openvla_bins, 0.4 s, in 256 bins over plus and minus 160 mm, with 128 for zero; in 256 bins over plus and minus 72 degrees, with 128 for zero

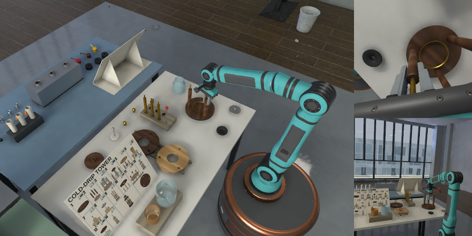R 177 -99 1681, -2 66 75, -69 -55 47, 21. Base. Camera 1340, 2 -66 -75

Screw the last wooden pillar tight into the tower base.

128 128 128 128 130 130 23 128 128 128
